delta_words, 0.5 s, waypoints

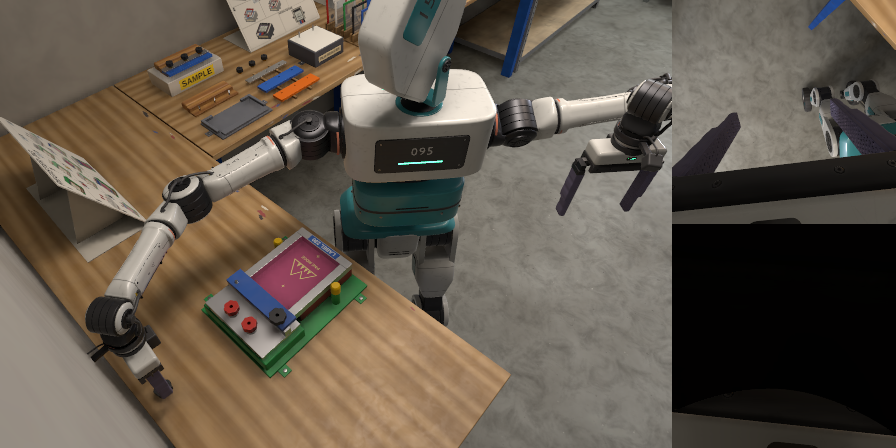R -403 963 417, 0 100 0, -67 0 74, 67. L 529 738 688, 0 100 0, -100 0 -7, 128. Base. Camera 1026, -2 75 66, 100 2 0

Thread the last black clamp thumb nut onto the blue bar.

R left 1 down 10 near 1 ccw 2 L right 0 B500500500
